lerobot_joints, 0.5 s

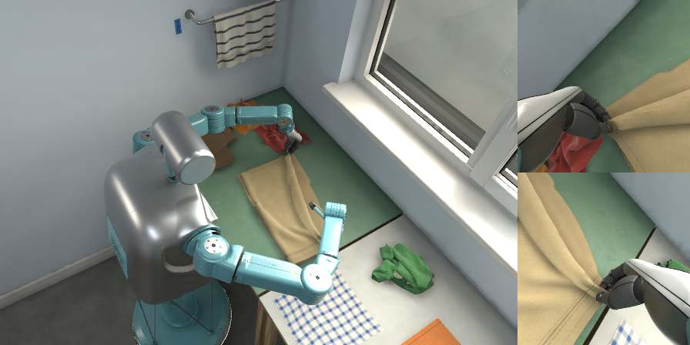R joints 89 49 -86 93 -105 79 -135, 526 -259 843, -46 0 -89, 89 0 -46, 1, tips 16 50 122, 22 66 124, 4 66 124. L joints 87 18 -71 52 62 -79 31, 655 174 853, -36 0 -93, -93 0 36, 0, tips 16 -44 124, 21 -58 124, 5 -56 124. Torso joints 236. Base. Camera -119 -772 2218, 35 52 -78, 85 -52 3
{"right_j1.pos": 88.7, "right_j2.pos": 48.6, "right_j3.pos": -85.5, "right_j4.pos": 92.6, "right_j5.pos": -104.8, "right_j6.pos": 78.7, "right_j7.pos": -135.1, "right_grip.pos": 1, "right_thumb_x.pos": 16.2, "right_thumb_y.pos": 50.4, "right_thumb_z.pos": 122.2, "right_index_x.pos": 21.6, "right_index_y.pos": 66.5, "right_index_z.pos": 124.4, "right_middle_x.pos": 3.9, "right_middle_y.pos": 65.6, "right_middle_z.pos": 123.9, "left_j1.pos": 86.6, "left_j2.pos": 18.2, "left_j3.pos": -71.0, "left_j4.pos": 51.8, "left_j5.pos": 62.5, "left_j6.pos": -79.1, "left_j7.pos": 31.3, "left_grip.pos": 0, "left_thumb_x.pos": 15.6, "left_thumb_y.pos": -43.9, "left_thumb_z.pos": 123.7, "left_index_x.pos": 21.3, "left_index_y.pos": -58.0, "left_index_z.pos": 124.4, "left_middle_x.pos": 4.9, "left_middle_y.pos": -56.5, "left_middle_z.pos": 124.3, "t1.pos": 236.4, "forward.pos": 0.0, "left.pos": 0.0, "turn_left.pos": 0.0}

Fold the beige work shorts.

{"right_j1.pos": 88.2, "right_j2.pos": 46.9, "right_j3.pos": -85.9, "right_j4.pos": 89.5, "right_j5.pos": -104.8, "right_j6.pos": 78.5, "right_j7.pos": -136.4, "right_grip.pos": 0, "right_thumb_x.pos": 18.6, "right_thumb_y.pos": 71.1, "right_thumb_z.pos": 111.1, "right_index_x.pos": 20.7, "right_index_y.pos": 52.2, "right_index_z.pos": 120.0, "right_middle_x.pos": 4.1, "right_middle_y.pos": 60.5, "right_middle_z.pos": 122.3, "left_j1.pos": 86.0, "left_j2.pos": 13.8, "left_j3.pos": -70.9, "left_j4.pos": 42.1, "left_j5.pos": 62.2, "left_j6.pos": -75.4, "left_j7.pos": 26.7, "left_grip.pos": 0, "left_thumb_x.pos": 18.3, "left_thumb_y.pos": -69.5, "left_thumb_z.pos": 110.3, "left_index_x.pos": 20.2, "left_index_y.pos": -43.2, "left_index_z.pos": 118.0, "left_middle_x.pos": 5.0, "left_middle_y.pos": -47.9, "left_middle_z.pos": 120.3, "t1.pos": 236.5, "forward.pos": 0.0, "left.pos": 0.0, "turn_left.pos": 0.0}
